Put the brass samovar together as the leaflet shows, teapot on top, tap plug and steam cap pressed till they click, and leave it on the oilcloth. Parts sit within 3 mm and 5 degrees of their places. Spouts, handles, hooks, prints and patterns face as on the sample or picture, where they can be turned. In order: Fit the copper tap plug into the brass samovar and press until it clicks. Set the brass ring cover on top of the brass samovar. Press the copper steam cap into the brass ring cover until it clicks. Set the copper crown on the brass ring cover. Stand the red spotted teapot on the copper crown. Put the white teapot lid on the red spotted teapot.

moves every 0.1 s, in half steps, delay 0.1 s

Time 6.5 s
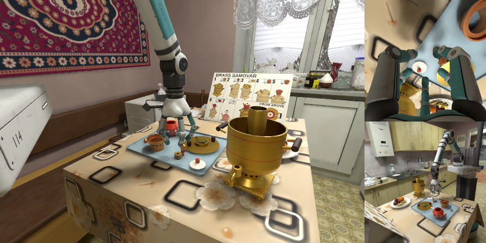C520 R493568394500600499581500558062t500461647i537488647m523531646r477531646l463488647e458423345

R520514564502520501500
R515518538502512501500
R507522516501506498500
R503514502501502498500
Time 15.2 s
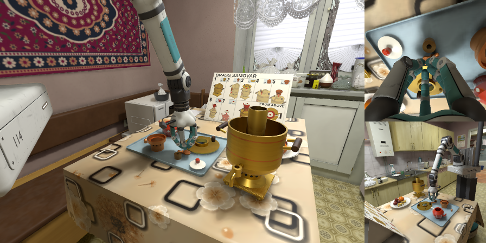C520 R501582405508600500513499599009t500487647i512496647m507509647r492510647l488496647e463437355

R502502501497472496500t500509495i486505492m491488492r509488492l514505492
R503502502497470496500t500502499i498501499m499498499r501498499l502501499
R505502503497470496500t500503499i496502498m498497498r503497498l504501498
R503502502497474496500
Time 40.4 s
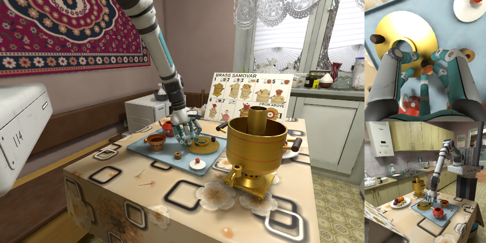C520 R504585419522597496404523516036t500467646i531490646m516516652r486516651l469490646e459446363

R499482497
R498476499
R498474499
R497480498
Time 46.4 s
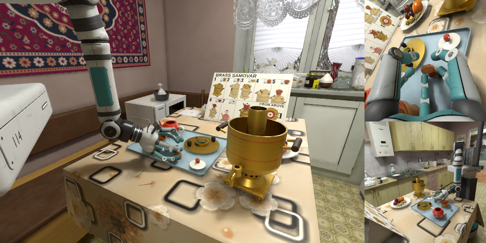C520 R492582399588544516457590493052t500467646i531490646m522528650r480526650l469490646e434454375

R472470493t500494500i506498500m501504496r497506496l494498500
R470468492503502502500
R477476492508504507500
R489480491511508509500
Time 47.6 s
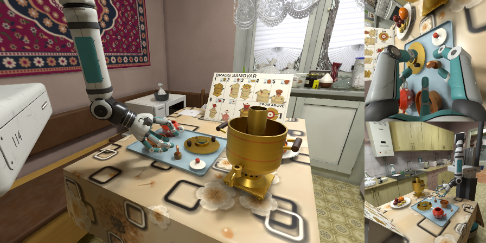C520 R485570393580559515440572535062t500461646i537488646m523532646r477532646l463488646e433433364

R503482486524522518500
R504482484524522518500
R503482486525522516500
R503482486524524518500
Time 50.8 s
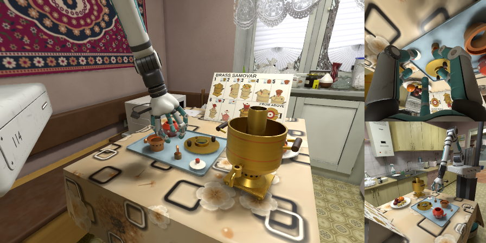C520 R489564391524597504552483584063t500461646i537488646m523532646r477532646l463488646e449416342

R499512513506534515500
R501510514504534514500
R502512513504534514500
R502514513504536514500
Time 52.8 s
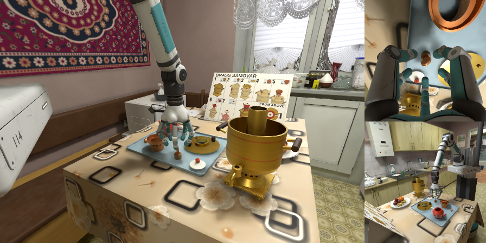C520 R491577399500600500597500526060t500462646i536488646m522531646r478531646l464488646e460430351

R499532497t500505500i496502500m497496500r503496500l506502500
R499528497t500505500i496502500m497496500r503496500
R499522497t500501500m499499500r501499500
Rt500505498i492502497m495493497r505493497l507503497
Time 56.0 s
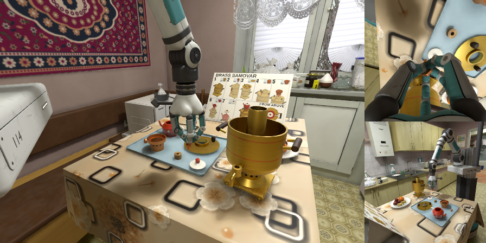C520 R503559370501600502587498549010t500497643i514495640m509515645r491515645l485495640e460413328

R531460407501474498500
R536462410499474497500
R544464412498476499500
R553468417498478499500
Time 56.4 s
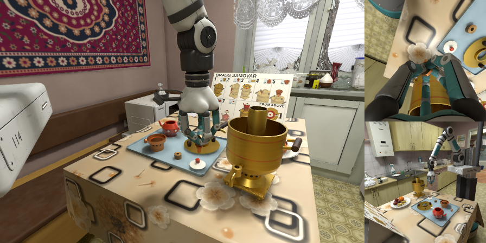C520 R511550350502600503577497564010t500497643i514495640m509515645r491515645l485495640e458407316

R566476431501480498500
R572486449501482498500
R567500466498486499500
R557510484498490499500
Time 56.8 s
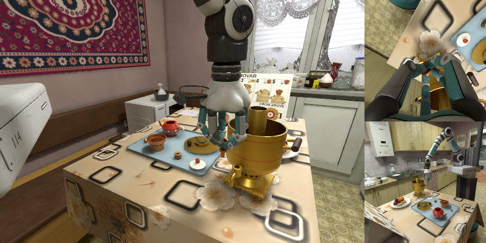C520 R526548339502600503568496574010t500497643i514495640m509515645r491515645l485495640e463408310

R535520494499494497500
R515522497501496498500
R501514498
hold
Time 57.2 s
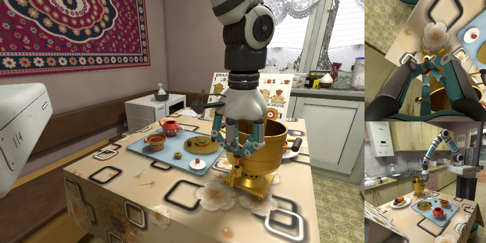C520 R531552338502600504565496576010t500497643i514495640m509515645r491515645l485495640e468411311

hold
hold
hold
R501500498502500497500
R501502498506500494500
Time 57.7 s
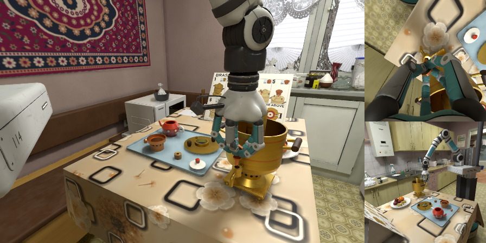C520 R531552339503600504565495576010t500497643i514495640m509515645r491515645l485495640e468411311

R501504498508500493500
R501504498507500495500
R499506497506500497500
R498508499
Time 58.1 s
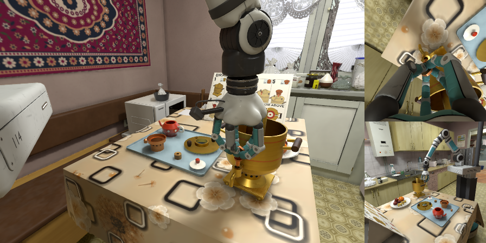C520 R531554339507599509565489575010t500497643i514495640m509515645r491515645l485495640e468411310

R498510499
R499510497504500497500
R498510499507500495500
R497510498509500491500
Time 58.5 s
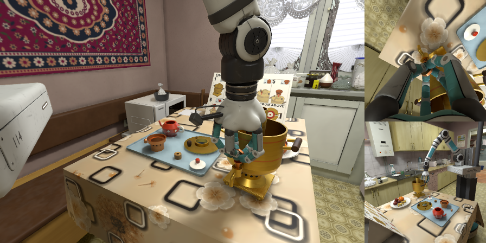C520 R531556339509599512564485575010t500497643i514495640m509515645r491515645l485495640e469412310

R498510499512500491500
R499510497512500491500
R499510497509500491500
R499510497506500494500
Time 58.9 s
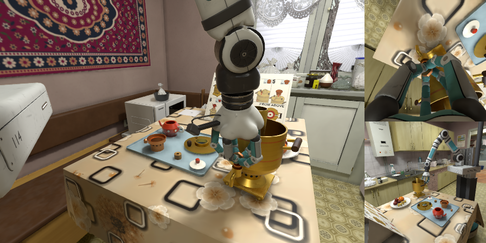C520 R531559339515597519563476574010t500498643i514496640m509516645r491516645l485496640e470412309

R501510498
R499510497
R498514499
R500518500
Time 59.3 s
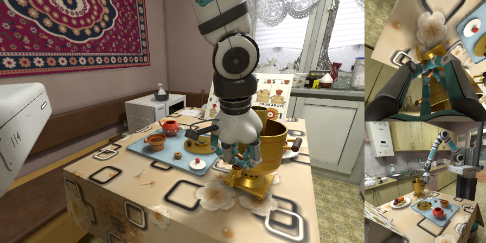C520 R531560339517596520563474573009t500500642i514496640m508517646r492517646l485496640e471412309

hold
Rt500508495
hold
hold
R502514501m499489496r501489496
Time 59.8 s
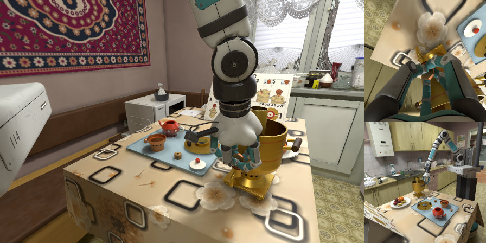C520 R531561339517596520563474573010t500501641i514496640m508517646r492517646l485496640e471413309

R502518501
R502520501
R502518501
hold
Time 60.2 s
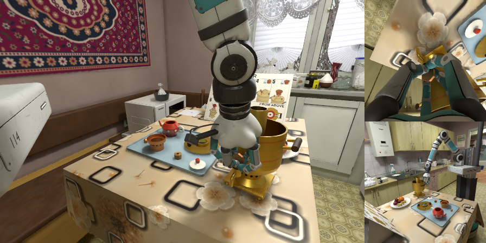C520 R531562338517596520563473573011t500501640i514496640m508518646r492518646l485496640e472414309

hold
R502520501
R502524501
hold
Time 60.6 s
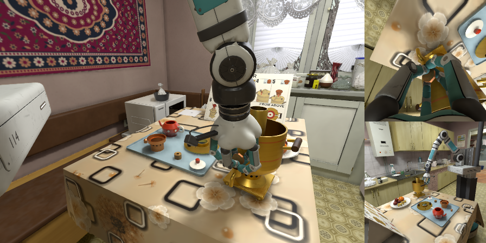C520 R531562338517596521563473573013t500503639i514496640m508518646r493519646l485496640e473414309

R503522504t500504498
hold
hold
R502508501
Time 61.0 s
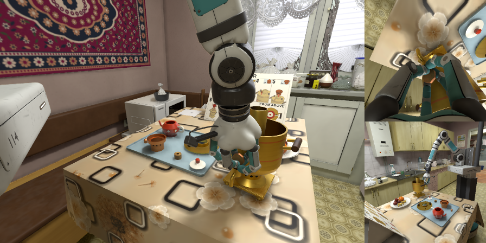C520 R531562338518596521563473573013t500503639i514496640m508519646r493519646l485496640e473414309

R501496498
R501496498
hold
hold
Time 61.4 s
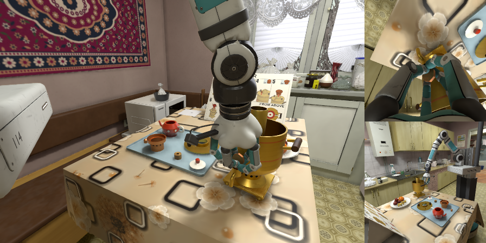C520 R531562338516597520563474573012t500502640i514495640m509518647r492518646l485495640e472413309

hold
Rt500491502m503504500r498503500
Rt500492501r497505500
Rt500492501m503504500
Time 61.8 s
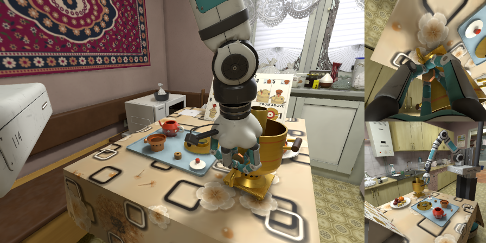C520 R531562338516597520563474573015t500498640i514495640m510520646r491520646l485495640e472413309

Rt500492501m502504500r498502500
Rt500492501m500501500r500499500
Rt500491500m500499500r500497500
Rt500487504m501498500r499497500
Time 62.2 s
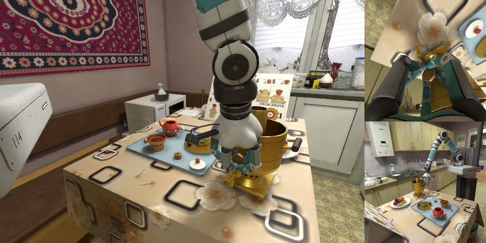C520 R531562338516597520563474573024t500489640i514495640m512522647r490521646l485495640e472413309

Rt500484506m502498500r498497500
Rt500486506r498498500
hold
hold
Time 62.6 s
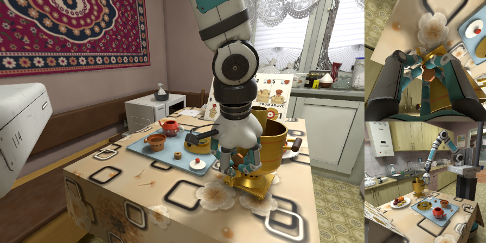C520 R531562338516597520563474573034t500473646i514495639m513520647r488519646l485495640e472413309

hold
hold
R498496499
R498492499
R498488499
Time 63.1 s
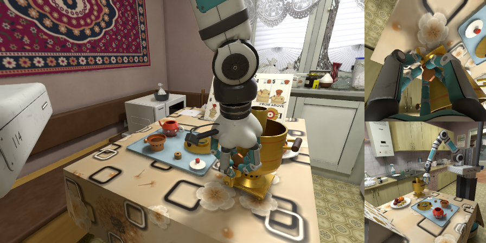C520 R531561338516597520563474573034t500472647i514495639m513520647r487519646l485495640e472413309

R501476503495500504500
R505462507491500509500
R507452508488500509500
R505452507488500509500
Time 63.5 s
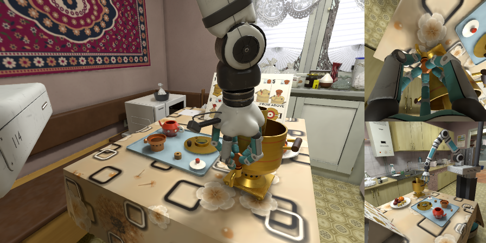C520 R532554340512598515564481575034t500472647i514495639m513520647r487518646l485495640e468411309

R504468505492500507500
Rm501500500
R501498498
Rm501502501r499500500
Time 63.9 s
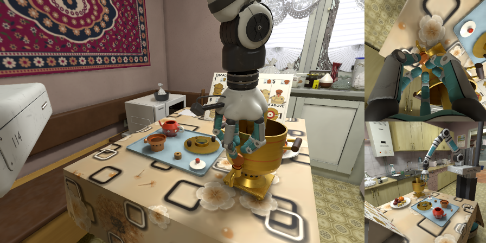C520 R532550340509599511564486575033t500472647i514495639m515519646r487518646l485495640e466410310

Rt500502500i511497507m499500500r500499500l490497507
Rt500506500i508498507m497497500r502496500l493498507
Ri506498506l495498505
Rt500506500i499500502m497497500r503496500l502500501
Rt500506500i496501500m497497500r503496500l504501500
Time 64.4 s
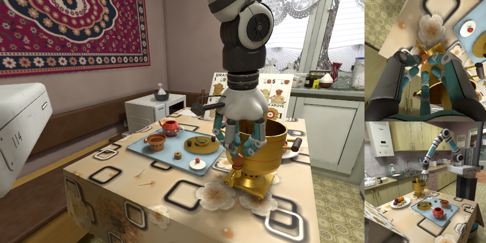C520 R532550341509599511564486575026t500477647i522493647m512516646r489515647l478493646e467410310

Rt500505500i495502500m497497500r503496500l504501500
Rt500506500i495502500m497496500r503496500l504502500
Rt500505500i495502500m497496500r503496500l504502500
Rt500506500i495502500m497496500r503496500l505502500
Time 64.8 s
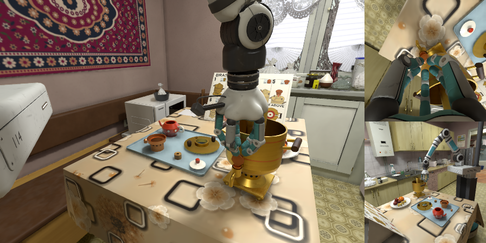C520 R532550341509599511564486575014t500484647i517495647m509513647r492511647l483495647e467410310

Rt500506500i495502500m497496500r504496500l505501500
Rt500506500i495502500m497496500r504495501l505501500
Rt500506500i494502500m496495500r505494502l505502500
Rt500506499i493502499m495494500l506502499
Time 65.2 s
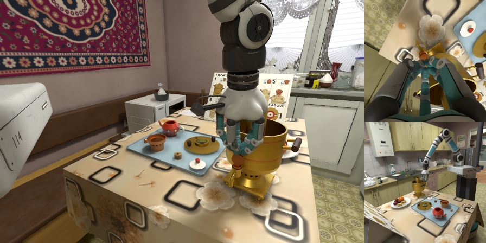C520 R532550340509599511564486575005t500490648i512497648m508510648r494507649l487496647e466410310

Ri491502501m494493501l507502499
Ri491502500l509503500
Rt500505497i490502497m494492496r505494497l509503499
Rt500508496i489503492m492489494r507491495l509503494
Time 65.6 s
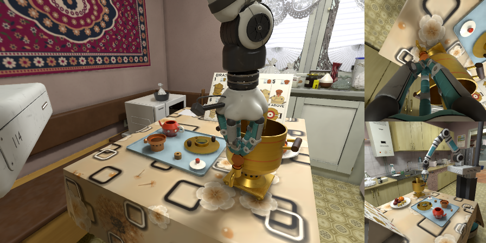C520 R532550340509599511564486575003t500491649i511497652m507509652r495507651l488496651e466410310

Ri489503493
hold
Ri490503494m493490494r506491495
R498502499
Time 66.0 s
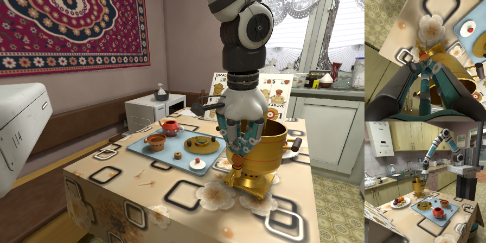C520 R532550340509599511564486575001t500493648i510497651m506508652r495506651l488496649e466410310

R498508499498500499500m494490494r505492495l508503494
R499512497t500506497l508503495
R499510497i490504495
R499512497t500508496i487504493m492487493r508489494l511504494
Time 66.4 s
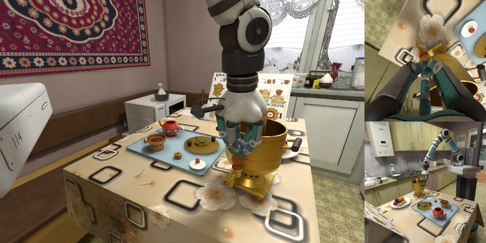C520 R532552340509599510564486575000t500494647i511497650m506508651r495506651l488497648e467410310

R498516499i486504493
R501520498t500507496m491487492l512503493
R501524498
R501528498
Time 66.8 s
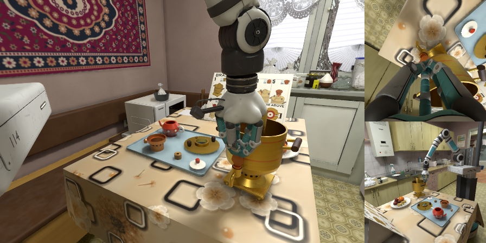C520 R532552341509599511564486575000t500495647i511498650m506508651r495506651l488497648e468411311

R501530498m490487492r509489493
R503534499
R504502500500500500500
hold
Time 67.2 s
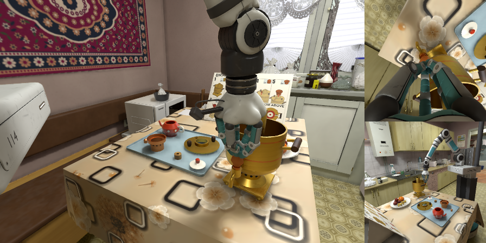C520 R532553340509599511564486575000t500495647i511498650m506509652r495506651l488497648e468411310

Ri486503492l512503494
Rt500508496i485504492r509488493
Ri484504491m489485491r510487492l514504492
Ri486504492m490487492r509489493l512503493
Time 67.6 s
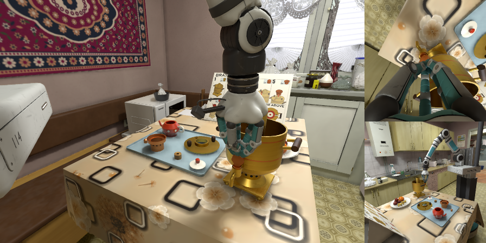C520 R532552341509599511564486575000t500494647i510498650m506508651r495506651l488497648e468411310

Rt500507496
R499500497
R499492497
R499490497t500508496i485504492m490487492r509489493
